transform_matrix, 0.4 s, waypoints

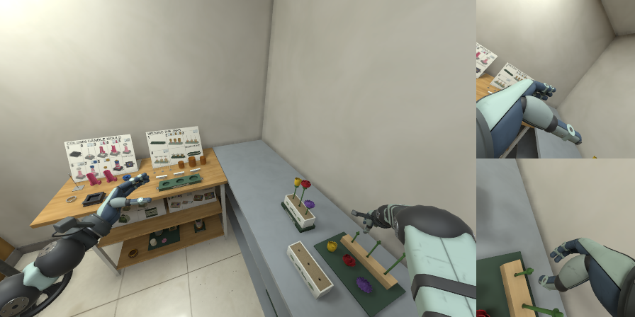R 618 -499 157, -1 0 -100, 83 -56 -1, 38, tips 13 14 104, 20 65 106, 5 65 105, -8 34 56. L 455 304 460, 56 -82 9, -81 -57 -14, 81, tips 13 10 103, 18 -89 104, 3 -89 105, -11 -90 102. Base. Camera 143 9 769, 84 8 -53, 10 -100 0
right matrix: 0.557 0.830 -0.009 0.618 0.830 -0.557 -0.001 -0.499 -0.006 -0.007 -1.000 0.157; gripper: 0.038; thumb: 0.013 0.014 0.104; index: 0.020 0.065 0.106; middle: 0.005 0.065 0.105; ring: -0.008 0.034 0.056
left matrix: -0.165 -0.812 0.560 0.455 -0.002 -0.568 -0.823 0.304 0.986 -0.137 0.093 0.460; gripper: 0.081; thumb: 0.013 0.010 0.103; index: 0.018 -0.089 0.104; middle: 0.003 -0.089 0.105; ring: -0.011 -0.090 0.102
base: 0.000 0.000 0.000

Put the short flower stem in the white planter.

right matrix: 0.557 0.830 -0.010 0.615 0.830 -0.557 0.000 -0.486 -0.006 -0.008 -1.000 0.138; gripper: 0.030; thumb: 0.013 0.019 0.104; index: 0.020 0.060 0.106; middle: 0.005 0.060 0.105
left matrix: -0.166 -0.812 0.560 0.456 -0.002 -0.568 -0.823 0.304 0.986 -0.138 0.093 0.460
